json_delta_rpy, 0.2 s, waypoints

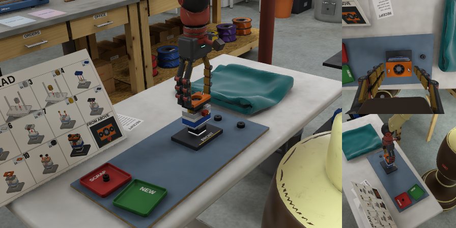R 553 -297 150, 1 1 -100, -12 -99 -1, 90. Camera 4 551 631, 53 -70 -47, -81 -58 -6

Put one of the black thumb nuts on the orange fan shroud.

{"arm": {"position": {"x": 0.6, "y": -0.2, "z": 10.0}}}
